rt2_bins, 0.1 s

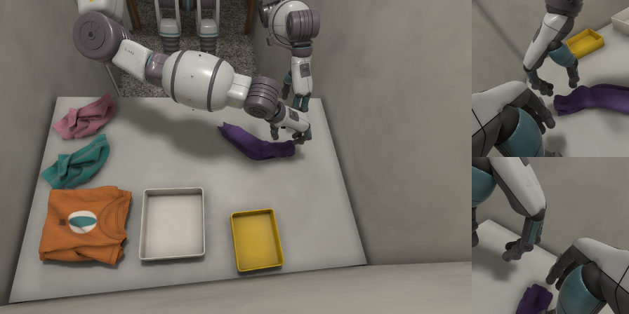R 639 283 100, 2 8 -100, 17 98 8, 46, tips 21 25 153, 30 91 155, 6 91 154. L 510 320 113, 0 0 -100, -98 -21 0, 42, tips 21 -27 153, 30 -89 155, 6 -89 155. Base. Camera 1018 -44 822, -40 18 -90, 15 98 13

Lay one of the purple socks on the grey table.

0 127 124 128 130 128 124 168 128 131 128 128 125 128 128 126 128 128 128 128 128 128 128 166 128 128 128 128 128 128 128 128 128 128 128 128
